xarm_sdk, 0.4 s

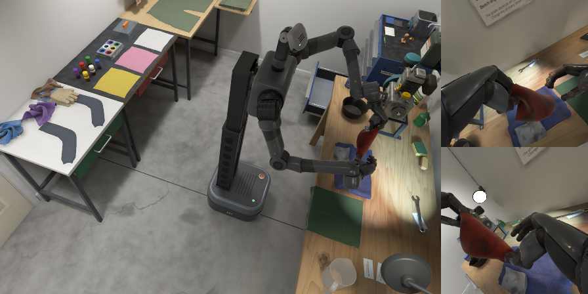R 621 -88 274, -18 93 -32, 98 19 0, 42, tips 17 18 124, 26 77 125, 6 75 124, -15 76 121. L 611 32 376, -4 -21 -98, -100 -1 4, 0, tips 16 -43 121, 24 -57 125, 6 -55 124, -13 -49 121. Base. Camera 141 -1218 1531, -16 57 -80, 94 35 6
right.set_servo_cartesian([621.0, -88.4, 274.2, 179.9, -71.2, 101.0])
right.set_gripper_position(370)
right.move_thumb(16.9, 18.1, 123.5)
right.move_index(26.3, 77.3, 124.8)
right.move_middle(5.6, 75.3, 124.2)
right.move_ring(-15.2, 76.4, 121.1)
left.set_servo_cartesian([611.2, 31.8, 375.8, 177.4, -11.9, -88.9])
left.set_gripper_position(0)
left.move_thumb(15.8, -43.4, 121.0)
left.move_index(24.4, -56.8, 125.0)
left.move_middle(5.6, -55.1, 124.0)
left.move_ring(-12.8, -49.4, 121.0)
base.move(0.0, 0.0, 0.0)

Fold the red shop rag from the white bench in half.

right.set_gripper_position(452)
right.move_thumb(16.9, 13.6, 123.7)
right.move_index(26.7, 80.1, 124.7)
right.move_middle(5.6, 80.5, 124.5)
right.move_ring(-15.7, 80.3, 120.8)
left.set_servo_cartesian([611.2, 31.7, 375.9, 177.4, -11.9, -88.9])
left.move_thumb(21.4, -71.4, 105.9)
left.move_index(22.4, -34.5, 114.7)
left.move_middle(5.6, -45.8, 119.5)
left.move_ring(-12.9, -49.4, 121.0)
